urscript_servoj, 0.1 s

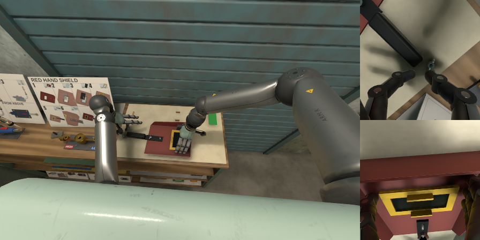R joints 82 11 -126 87 -37 0 -15, 461 25 34, -5 28 -96, -100 -1 4, 126, tips 0 -76 145, 23 74 147, 0 74 147, -23 75 147. L joints 7 1 17 100 13 -109 -80, 473 350 72, 0 -9 -100, -63 77 -7, 13, tips 0 16 145, 23 -102 129, 0 -14 147, -23 -102 130. Torso joints 907. Base. Head 4 57. Camera 122 6 770, 54 4 -84, 8 -100 0
servoj([1.4315, 0.1939, -2.1956, 1.5251, -0.6444, 0.0039, -0.2553]) # right
rq_move(0) # right
set_thumb([0.000, -0.076, 0.145]) # right
set_index([0.023, 0.074, 0.147]) # right
set_middle([0.000, 0.074, 0.147]) # right
set_ring([-0.023, 0.075, 0.147]) # right
servoj([0.1193, 0.0185, 0.2945, 1.7455, 0.2194, -1.8984, -1.3916]) # left
rq_move(229) # left
set_thumb([0.000, 0.016, 0.145]) # left
set_index([0.023, -0.102, 0.129]) # left
set_middle([0.000, -0.014, 0.147]) # left
set_ring([-0.023, -0.102, 0.130]) # left
set_torso([0.907])
set_base([0.000, 0.000, 0.0000])
set_head([0.0758, 1.0013])

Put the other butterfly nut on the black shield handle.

servoj([1.4162, 0.1927, -2.2020, 1.5123, -0.6324, -0.0001, -0.2633]) # right
set_thumb([0.000, -0.073, 0.145]) # right
set_index([0.023, 0.066, 0.150]) # right
set_middle([0.000, 0.073, 0.147]) # right
set_ring([-0.023, 0.074, 0.147]) # right
servoj([0.1488, 0.0437, 0.3144, 1.6799, 0.2465, -1.9032, -1.3359]) # left
set_thumb([0.000, 0.017, 0.145]) # left
set_base([0.000, 0.000, -0.0002])
set_head([0.0732, 1.0007])
